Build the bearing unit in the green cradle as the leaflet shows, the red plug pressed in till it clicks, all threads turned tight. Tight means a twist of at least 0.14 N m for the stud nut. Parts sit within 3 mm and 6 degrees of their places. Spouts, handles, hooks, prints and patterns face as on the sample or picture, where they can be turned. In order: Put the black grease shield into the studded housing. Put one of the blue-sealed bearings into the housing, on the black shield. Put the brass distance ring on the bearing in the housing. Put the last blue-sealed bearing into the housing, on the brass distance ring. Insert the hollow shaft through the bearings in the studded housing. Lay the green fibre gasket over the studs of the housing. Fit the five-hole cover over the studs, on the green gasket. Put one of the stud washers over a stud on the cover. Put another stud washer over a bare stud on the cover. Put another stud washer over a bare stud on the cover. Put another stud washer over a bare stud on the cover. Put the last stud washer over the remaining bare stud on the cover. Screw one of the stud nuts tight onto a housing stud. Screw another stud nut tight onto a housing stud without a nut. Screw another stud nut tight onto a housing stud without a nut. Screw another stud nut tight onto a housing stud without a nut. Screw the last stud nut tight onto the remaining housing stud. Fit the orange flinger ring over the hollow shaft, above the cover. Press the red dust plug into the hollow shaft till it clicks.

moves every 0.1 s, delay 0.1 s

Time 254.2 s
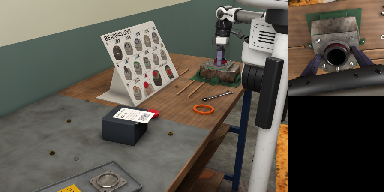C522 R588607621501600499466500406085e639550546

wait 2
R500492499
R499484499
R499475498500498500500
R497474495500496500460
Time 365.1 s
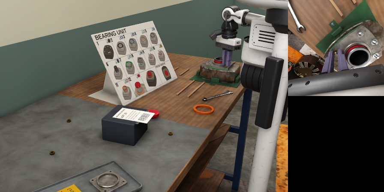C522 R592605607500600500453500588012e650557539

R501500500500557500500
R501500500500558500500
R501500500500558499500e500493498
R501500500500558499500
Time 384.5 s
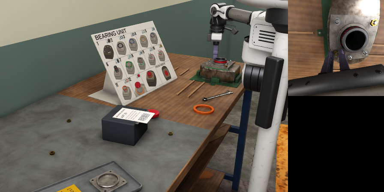C522 R584605634501600500478500403015e627553555

R500496500500477500500
R500498500500457500500
R500500500500445500500
R500500500500442500500
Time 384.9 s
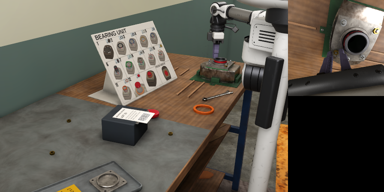C522 R585604634501600500507500400019e627553555

R500500500499441500500
R500500500499442500500
R499500500500442500500
R500500500500442500500
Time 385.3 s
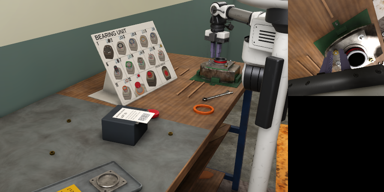C522 R585604634501600499576498435019e627554556

R500500500500442500500
R500500500500442500500
R500500500500441500500
R500500500499441500500
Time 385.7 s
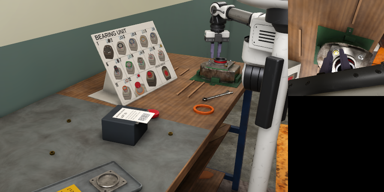C522 R584604634501600500598499520019e627556556

R500500500499442500500
R500500500500442500500
R500500500500442500500
R500500500500442500500
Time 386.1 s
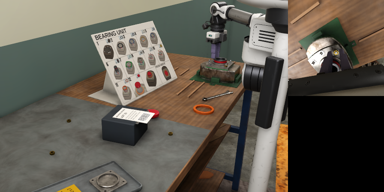C522 R584604634501600500562500579019e627557556

R500500500499442500500
R500500500499442500500
R500500500500441500500
R500500500500441500500
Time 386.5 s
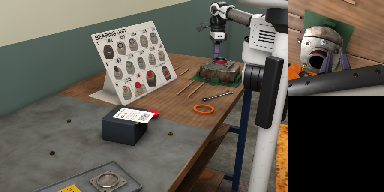C522 R585604634501600499486501599019e627558556

R500500500499442500500
R500500500499442500500
R500501500499442500500
R500500500500442500500
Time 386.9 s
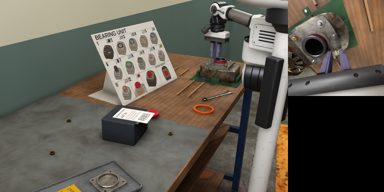C522 R584604634501600499419501558019e627559556

R500500500500442500500
R500500500500445500500
R500502500500464500500
R500504500500485500500
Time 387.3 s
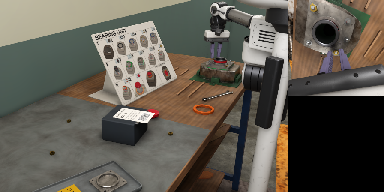C522 R584604634501600500401501483019e627559556

hold
hold
R500500500
R500500500500500500491
hold
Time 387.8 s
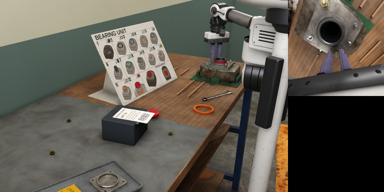C522 R584605634501600500405501470019e627560556

hold
hold
hold
hold
R500500500500522500500
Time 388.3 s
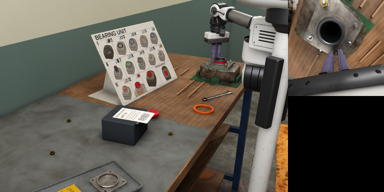C522 R584605634501600500405501470013e627560556

R500500500500545500500
R500500500500558500500
R500500500500558500500
R500500500500558500500e500502500
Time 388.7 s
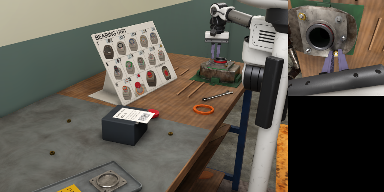C522 R584605634501600499407501538013e627559556

R500500500501558500500
R500500500501558500500
R500500500501558500500
R500500500500559500500
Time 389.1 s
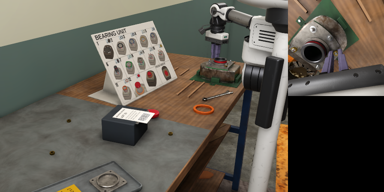C522 R584605634501600500453501588013e627559556

R500500500500559500500
R500500500500558500500
R500500500501558500500
R500501500501558500500
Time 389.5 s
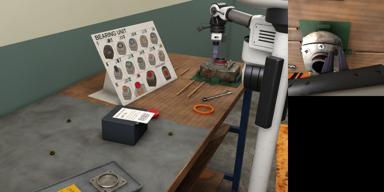C522 R584605634501600499532500595013e627558556

R500501500500558500500
R500501500500558500500
R500501500500559500500
R500501500501559500500e501500500
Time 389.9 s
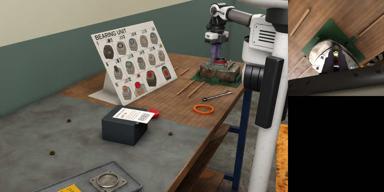C522 R584605634501600500590499543013e627557556

R500501500500558500500
R500501500500558500500
R500501500500558500500
R500501500500558499500
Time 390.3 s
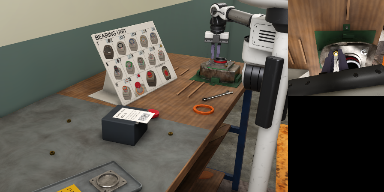C522 R584605634501600500593499464013e627556556

R500501500500558500500
R500501499500559500500
R499501499501559500500
R499501499500558499500
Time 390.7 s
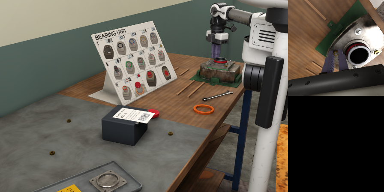C522 R585605634501600500539499408013e627555555

R499501500500554500503e499499500
R499501500500536500500
hold
R499501500500503500500
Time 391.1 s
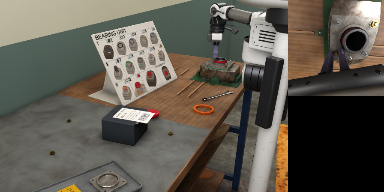C522 R585605634502600499478500402016e627554555

hold
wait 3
R499498500500499501503
R499496500500496501500
R500496500500478500500
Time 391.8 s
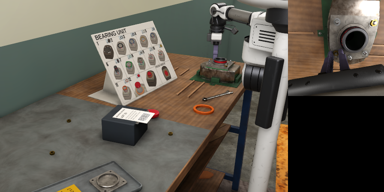C522 R584605634501600499478500402016e627554555

R501498500500457500500
R500500500500444500500
R500500500500442500500
R500499500500442500500
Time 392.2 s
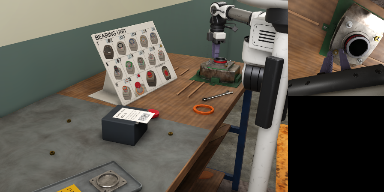C522 R584604634501600500526499404019e627554555

R501499500499442500500
R501500500499442500500
R500501500500442500500
R499501500500442500500
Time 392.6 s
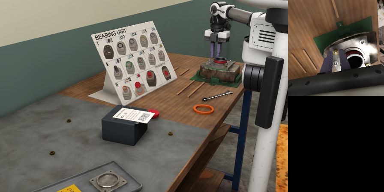C522 R585604634501600499592499461019e627556556

R500500500500441500500
R500500500500441500500
R500500500500442500500
R500500500499442500500
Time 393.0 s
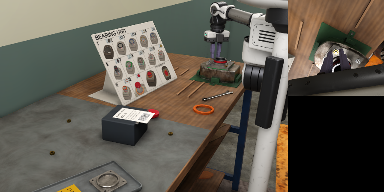C522 R584604634501600500595499530019e627557556

R500500500499442500500
R500500500499442500500
R500500500500442500500
R500500500500442500500
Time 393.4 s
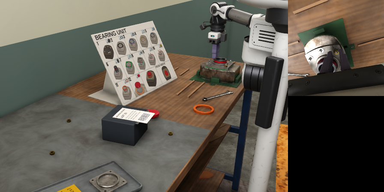C522 R584604634501600499545500590019e627558556

R500500500500442500500
R500500500499441500500
R500500500499441500500
R500500500499442500500
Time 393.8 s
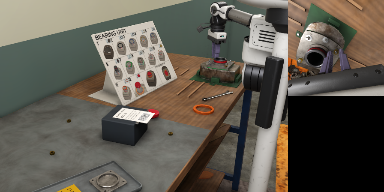C522 R584604634501600500457501590019e627559556

R500500500500442500500
R500500500500442500500
R500500500500442500500
R500500500499442500500
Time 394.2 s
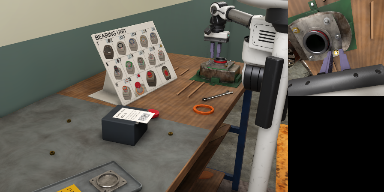C522 R584604634501600500409501541019e627559556

R500500500499445500500
R500503501500464500500
R500505500500485500500
R500505500
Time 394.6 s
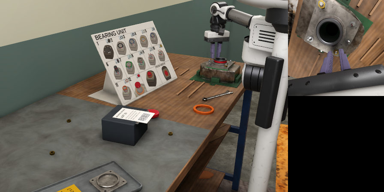C522 R584604634501600500404501472019e627560556

hold
hold
R500500500500500500492
hold
hold
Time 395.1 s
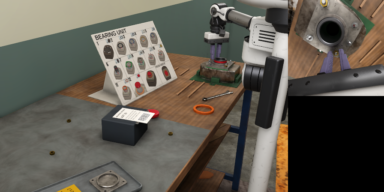C522 R584605634501600499405501470019e627560556

hold
hold
hold
R500500500500522500500
R500500500500545500500
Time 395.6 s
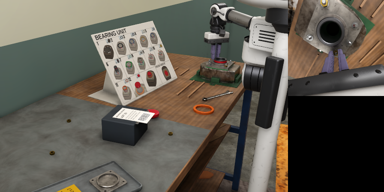C522 R584605634501600499404501471013e627560556

R500500500501558500500
R500500500501558500500
R500500500500558500500e500501500
R500500500500558500500
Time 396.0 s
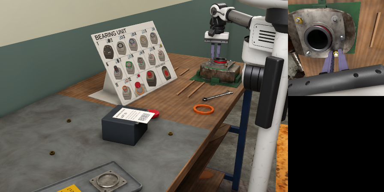C522 R584605634501600500407501538013e627560556

R500500500500558500500
R499500499501558500500
R499500499500559500500
R499500499500559500500
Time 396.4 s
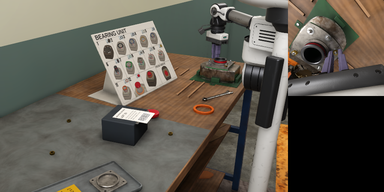C522 R585606634501600500463501593013e627559556

R499500500500558500500
R498500500501558500500
R498500500501559500500
R499501500501559500500e501503500
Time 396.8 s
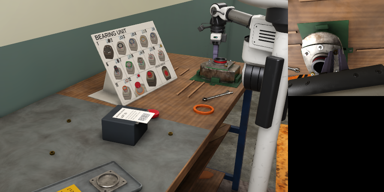C522 R585605634502600499541500591013e627558556

R500501500501558500500
R500501500501558500500
R500501500501559500500
R500501500500559501500
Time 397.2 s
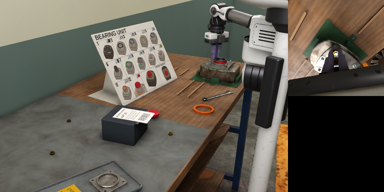C522 R584605634502600500594498534013e627558556

R500501500500558501500
R500501500500558500500
R500501500500558499500
R500501500500559499500
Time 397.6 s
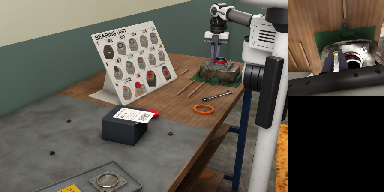C522 R584605634501600499589499455013e627557556

R500501500501558500500
R500502500501558500500
R500501500501558500500
R500501500500555500503
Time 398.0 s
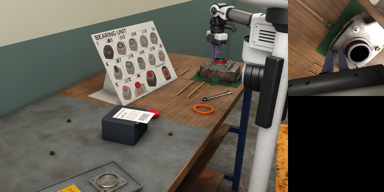C522 R584605634501600500530500405013e627555555

R500501500500536500500
R500501500500515500500
R500502500500503500500
hold
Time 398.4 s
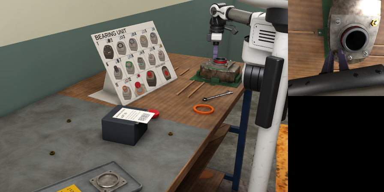C522 R584605634501600500478500402015e627554555

R500502499
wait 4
R500499499499499500504
R500496499499496500500
R500495499499477500500
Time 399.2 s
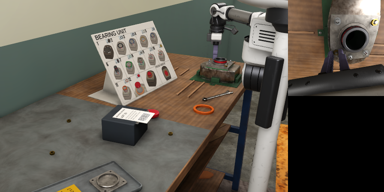C522 R584605634501600500478500402016e627554555

R500497499500457500500
R500500500500444500500
R500500500500442500500
R500499500499442500500
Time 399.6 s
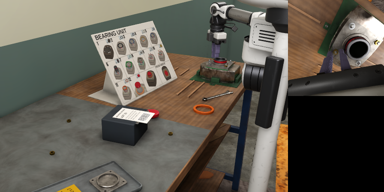C522 R584604634501600500536499407019e627554555

R500500500499442500500
R500500501500442500500
R500500500500441500500
R500500500500441500500
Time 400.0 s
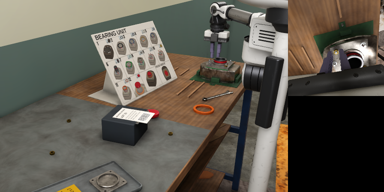C522 R584604634501600500592499461019e627556556

R500500500499442500500
R500500500499442500500
R500500500500442500500
R500500500500442500500
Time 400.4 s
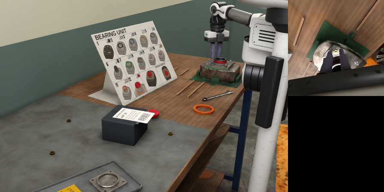C522 R584604634502600499592499539019e627557556

R500500500500442500500
R500500500499442500500
R500500500499441500500
R500500500499441500500
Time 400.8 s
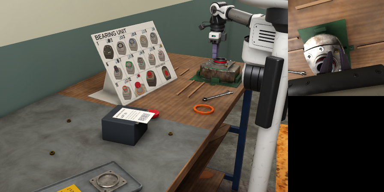C522 R584604634502600499536500593019e627558556

R500501500500442500500
R500501500500442500500
R500500500499442500500
R500499500499442500500
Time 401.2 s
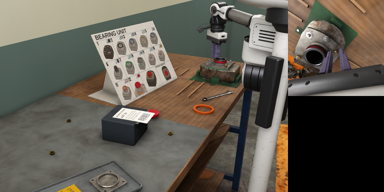C522 R584604634502600500457501590019e627558556

R500500500499442500500
R500500500500442500500
R500500500500442500500
R500500500499442500500
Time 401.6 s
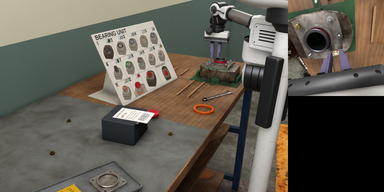C522 R584604634501600500405501532019e627559556

R500501500499445500500
R500503500500464500500
R500506500500485500500
R500505500500497500500
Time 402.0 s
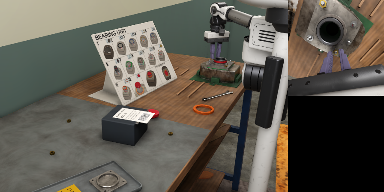C522 R584605634501600500404501471019e627560556

hold
hold
R501500500500500500481
hold
hold
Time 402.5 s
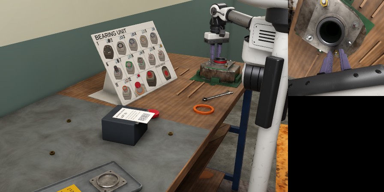C522 R584606634501600500405501470019e627560556

hold
R500500500
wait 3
R500500500500522500500
R500500500500544500500
